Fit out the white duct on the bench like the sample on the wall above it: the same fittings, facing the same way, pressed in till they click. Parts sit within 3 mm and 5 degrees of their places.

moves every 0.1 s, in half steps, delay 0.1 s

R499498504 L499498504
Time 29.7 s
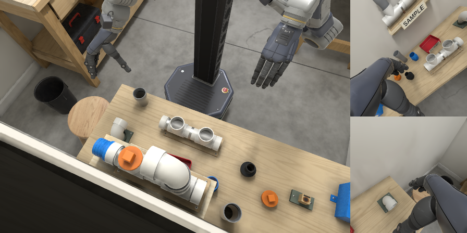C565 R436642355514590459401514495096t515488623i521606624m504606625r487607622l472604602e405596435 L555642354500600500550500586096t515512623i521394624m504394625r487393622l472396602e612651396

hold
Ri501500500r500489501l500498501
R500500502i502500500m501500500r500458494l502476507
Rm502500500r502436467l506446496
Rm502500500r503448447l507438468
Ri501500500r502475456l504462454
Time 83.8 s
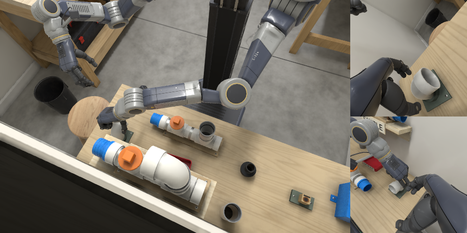C565 R409665370542591497493500400068t515505624i524588625m506588625r490540566l478539559e423667446 L425701329487594468592500460065t515493624i524414625m506412625r490460566l478461560e532649337

L502526502t500499500i500501500m500503500r499500500l501500500
L504514502
Lr500500501
hold
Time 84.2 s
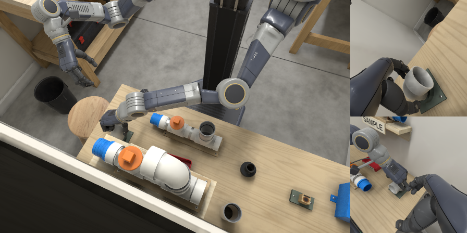C565 R409665370542591497493500400068t515505624i524588625m506588625r490540566l478539559e423667446 L425706330487594468592500460061t515490624i524415625m506415625r490460566l479461559e532652338

hold
Lt500491500i500509500m500508500
Lt500487500i500513500m500512500
Lt500488500i500512500m500512500
Lt500497500i500501500m500501500
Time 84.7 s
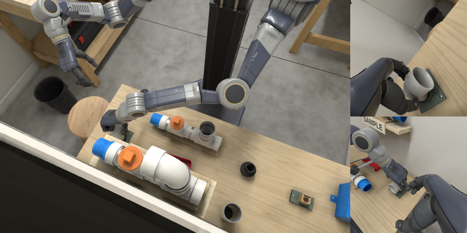C565 R409665370542591497493500400068t515505624i524588625m506588625r490540566l478539559e423667446 L425706330487594468592500460046t515484624i524423625m506424625r490460566l479461560e532652338

Lt502483497i499507499m500504498r500500498l500500498
Lt503469492i498514497m500511496r500500497
Lt504463488i498520496m499516495l500500497
Li498520495r500500497
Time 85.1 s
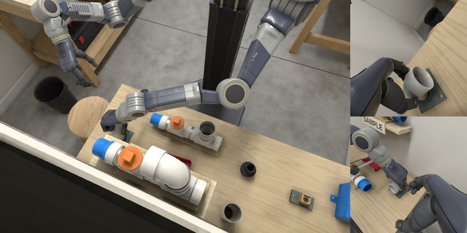C565 R409665370542591497493500400068t515505624i524588625m506588625r490540566l478539559e423667446 L425706330487594468592500460042t515480624i524423626m506426624r490460564l479461558e532652338

Lt504462487i497524494m499518494r500500497l501499497
Lr500500497
Lr500500497l501499498
Lt503469491i498520496m500514496r500500497l500500498
Lt503473492i499518496m501512497l500500498
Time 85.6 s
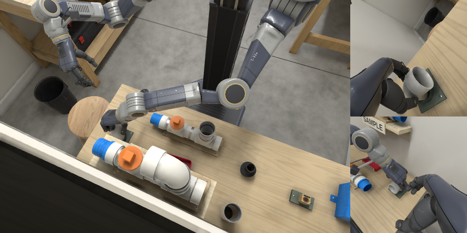C565 R409665370542591497493500400068t515505624i524588625m506588625r490540566l478539559e423667446 L425706330487594468592500460041t515480624i524423625m505426624r490460560l479460554e532652338

L502488500r500499497l500500498
L502470500l500499498
L514452501
L534440499
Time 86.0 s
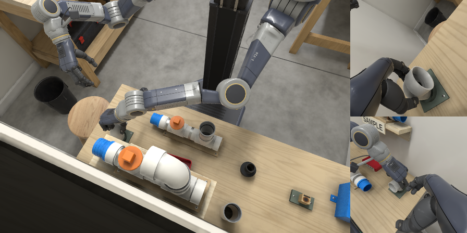C565 R409665370542591497493500400068t515505624i524588625m506588625r490540566l478539559e423667446 L425701329486594468592500460041t515481624i525424625m507426625r490459557l479459552e532651338

L560438494t504468491i497519496m499513496r499498499l500499499e550490461
L584444492t504464488i497521495m499515495
L600452492t505461486i497523494m499517494
L604456494500502498500
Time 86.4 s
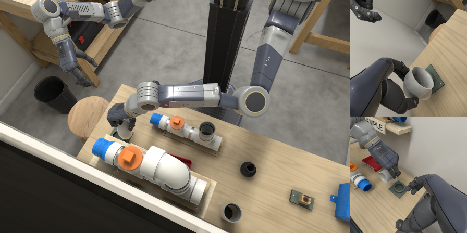C565 R409665370542591497493500400068t515505624i524588625m506588625r490540566l478539559e423667446 L440689328486594468592500460041t515481624i524424625m506426625r490458556l478458551e544650330

L604458496e582504476
L604458498e583500482
L604458496e581500488
L602456496
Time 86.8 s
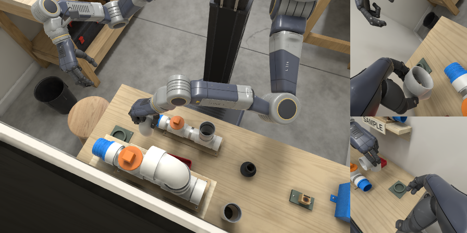C565 R409665370542591497493499400068t515505624i524588625m506588625r490540566l478539559e423667446 L462679326486594468591500459041t515481624i524424625m506426625r490457556l478458551e564652324

L602456498502500498500
L602454498502498498500
L604456498
L604456496e578492512
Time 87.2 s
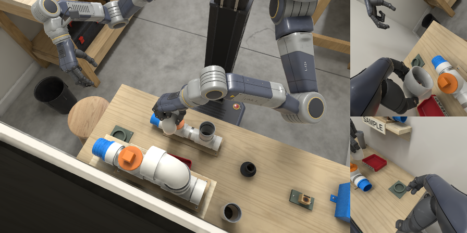C565 R409665370542591497493500400068t515505624i524588625m506588625r490540566l478539559e423667446 L485670326486594468592500460041t515481624i524424625m506426625r490457556l478458551e582653325

L602458496e578490516
L602460494
L594474495502500498500
L574496495
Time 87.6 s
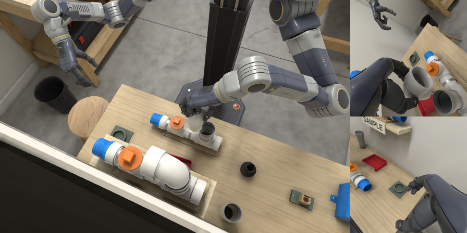C565 R409665370542591497493500400068t515505624i524588625m506588625r490540566l478539559e423667446 L507661324487594468592499460041t515481624i524424625m506426625r490457556l478458551e600652329

L548516497
L520528500
L504524502
L502510502
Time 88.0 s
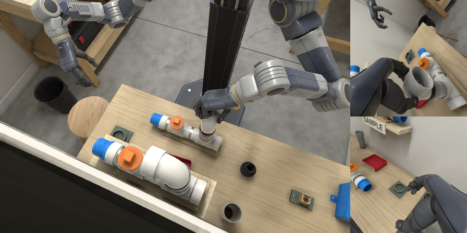C565 R410665370542591497493500400068t515505624i524588625m506588625r490540566l478539559e423667446 L515665324487594469592499460041t515481624i524424625m506426625r490457556l478458551e608657336

L502502500
hold
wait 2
L502500502498498502500
L502502504496496504500
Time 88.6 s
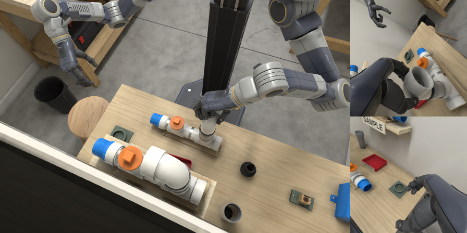C565 R409665370542591497493500400068t515505624i524588625m506588625r490540566l478539559e423667446 L515666323488594469592499460041t515481624i524424625m506426625r490457556l478458551e608658337

L502508504
L502512502
L502512502
L502510502
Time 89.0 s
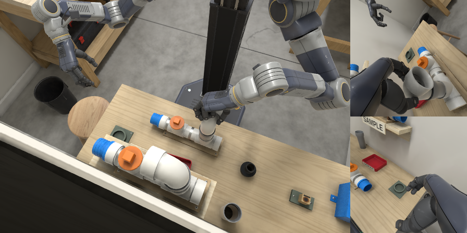C565 R410665370542591497493500400068t515505624i524588625m506588625r490540566l478539559e423667446 L515668324486593467592500462041t515481624i524424625m506426625r490457556l478458551e609660339

hold
hold
hold
hold
L500500502
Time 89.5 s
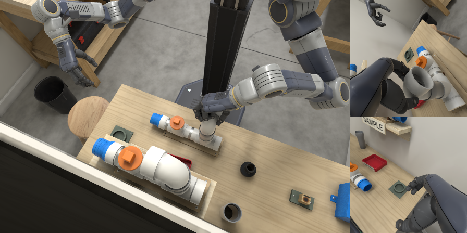C565 R409665370542591497493500400068t515505624i524588625m506588625r490540566l478539559e423667446 L516669324486593467592500462041t515481624i524424625m506426625r490457556l478458551e609661340

hold
hold
hold
L500504502500488500500e502500502
L496508504500472500500
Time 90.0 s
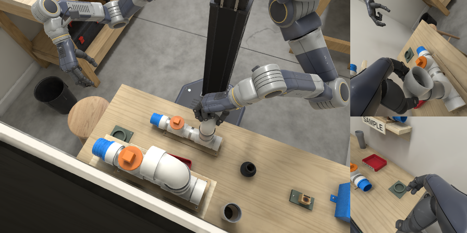C565 R409665370542591497493500400068t515505624i524588625m506588625r490540566l478539559e423667446 L515669324487593467593500463041t515481624i524424625m506426625r490457556l478458551e609661340

L494506505498458500500
L492502505498446500500
L492498503500442500500
L492498501500442500500
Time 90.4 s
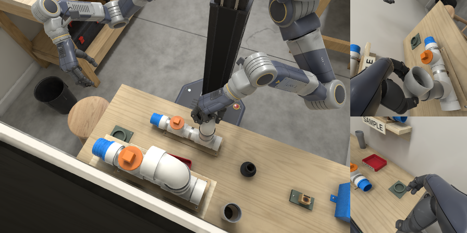C565 R410665370542591497493500400068t515505624i524588625m506588625r490540566l478539559e423667446 L514671324499593464600500497041t515481624i524424625m506426625r490457556l478458551e607662340

L492500501498440500500
L492498501498440500500i497524494m500516495e436490464
L492498499500440500500e430486463
L493498495500440500500
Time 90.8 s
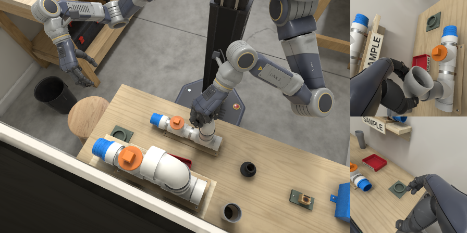C565 R409665370542591497493500400068t515505624i524588625m506588625r490540566l478539559e423667446 L513671324516593467591499542041t515481624i524424625m506426625r490457556l478458551e595662334

L493498495500440498500
L494500497500442498500e429474473
L494500499498448500500e457416448
L498500496498454500500e474370436
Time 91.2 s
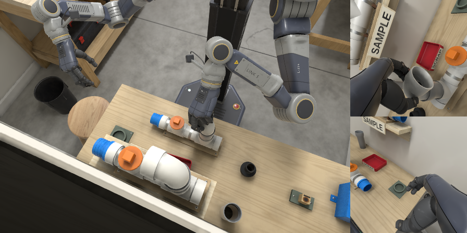C565 R409665370542591497493500400068t515505624i524588625m506588625r490540566l478539559e423667446 L511671323529593478564499577041t515481624i524424625m506426625r490457556l478458551e579658327

L501500494500458500500e473372452
L499498494502464500500e473402472
L500500496500472500500e477432486
L502506500500484502500e491460493
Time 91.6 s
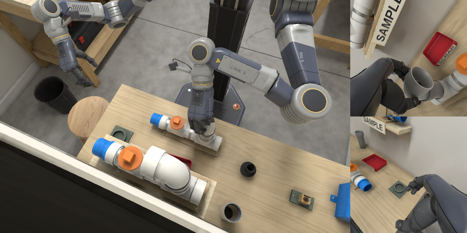C565 R409665370542591497493500400068t515505624i524588625m506588625r490540566l478539559e423667446 L511671322535593487538499592041t514481624i524424625m506426625r490457556l478458551e572633317

L502512502
hold
hold
hold
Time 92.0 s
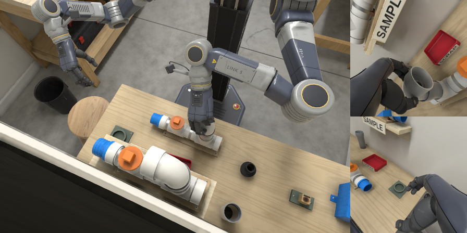C565 R409665370542591497493499400068t515505624i524588625m506588625r490540566l478539559e423667446 L511672322535593488534500594041t514481624i524424625m506426625r490457556l478458551e571627316

L500512502500500498500t507461486e498494498
L498516502500498498500e492490499
L500520502e492490501
L502524500e504492498
L504524500504502500500t506461486i498521495m500517494e504494500
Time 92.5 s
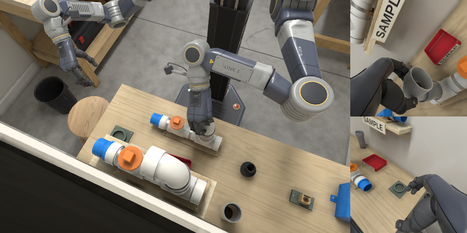C565 R409665370542591497493499400068t515505624i524588625m506588625r490540566l478539559e423667446 L510673322536593488532500595041t512481624i524424625m506426625r490457556l478458551e569625316

L506528499e506496499
L502522504e498492500
L503526506e498498500
L502530504e500498500
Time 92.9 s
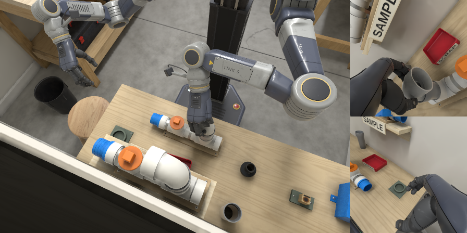C565 R409665370542591497493499400068t515505624i524588625m506588625r490540566l478539559e423667446 L510675322536593488532500595041t512481624i524425625m505427624r490457556l478458551e569621316

L502532502e500494500
L504532502
L504532502
hold
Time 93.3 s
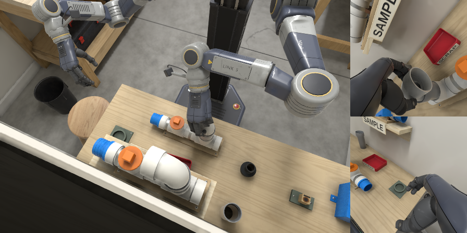C565 R410665370542591497493499400068t515505624i524588625m506588625r490540566l478539559e423667446 L510675322536592488531501595041t510482624i523425625m505427624r490457556l478458551e568618316

hold
L506532499e508504499
L508530499e508498499
L506522499e508492499
L506512501502504500500e498486502
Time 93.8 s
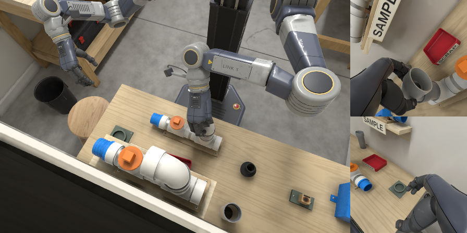C565 R410665370542591497493499400068t515505624i524588625m506588625r490540566l478539559e423667446 L510675322536593488531500595041t510482623i523426625m505427623r490457556l478458551e568616316

L504506502500504500500e496482502
L504500502e498480502
L504498502500502500500e498480502
L502496502e498478502
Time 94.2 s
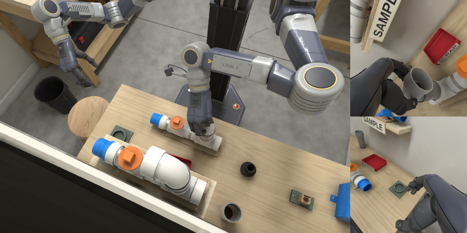C565 R409665370542591497493500400068t515505624i524588625m506588625r490540566l478539559e423667446 L510674322536592488532500595041t512482624i524425625m506427624r490457556l478458551e568611316

hold
hold
L502498502
hold
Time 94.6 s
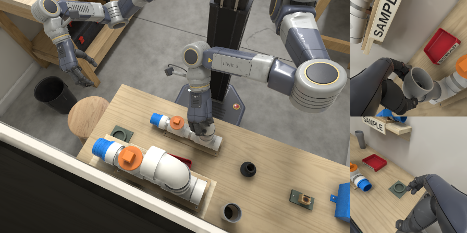C565 R409665370542591497493500400068t515505624i524588625m506588625r490540566l478539559e423667446 L510674322536592488533500595041t513482624i525425625m506427624r490457556l478458551e567609316

Lt504469492i498516497m500513496
Lt501489498i499506499m500505499e500494500
L502500502t500501500i500499500m500499500e496486502
Lt500502500i500498500m500498500e496488502
Lt500503500i500497500m500497500
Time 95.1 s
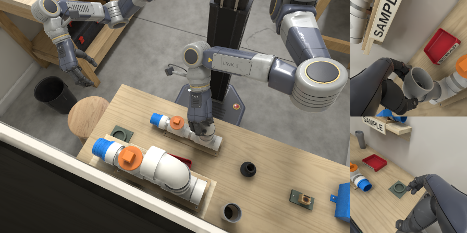C565 R409665370542591497493500400068t515505624i524588625m506588625r490540566l478539559e423667446 L510674322536592487533500595043t513483624i525424625m506426625r490457556l478458551e567607317

Lt500504500i500496500m500496500
L500496502t501512500i499489500m500487500r500500503l500502504e496484502
L496482504t502512500i499489500m500486500r500501504l500501503e492476505
L490464505t502508500m500491500r500502507l501502506
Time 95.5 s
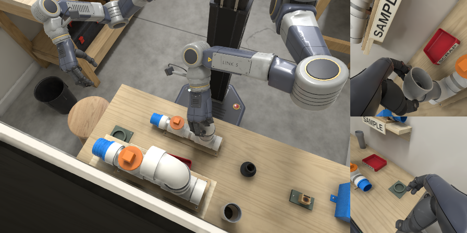C565 R409665370542591497493500400068t515505624i524588625m506588625r490540566l478539559e423667446 L510674322536592487533500594055t513488624i525418626m506420625r490457556l478458551e567605317

L490450503503500506500r500501504l500500503
L502446498505500512500m500500501r500499504l500500503
L540462482508500523500i500501500r500500502l500500502e600504498
L575480467513500535500t500499500r500500502
